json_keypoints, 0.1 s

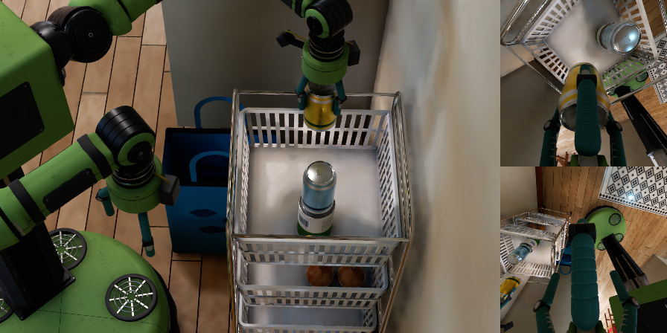R 405 78 1110, 0 0 -100, 0 -100 0, 102. L 357 538 980, 0 0 -100, 57 -82 0, 65. Camera 1012 -252 2240, -42 38 -83, 68 73 -1
{"right": {"points": [405.3, 78.0, 1230.0, 405.3, 138.9, 1110.0, 405.4, 17.0, 1110.0]}, "left": {"points": [356.7, 537.9, 1099.6, 381.0, 503.7, 979.5, 332.6, 573.2, 979.7]}}

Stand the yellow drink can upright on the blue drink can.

{"right": {"points": [405.7, 77.7, 1229.9, 405.6, 138.8, 1109.9, 405.7, 16.8, 1109.9]}, "left": {"points": [375.1, 519.8, 1117.6, 396.8, 489.2, 997.6, 353.9, 550.7, 997.6]}}
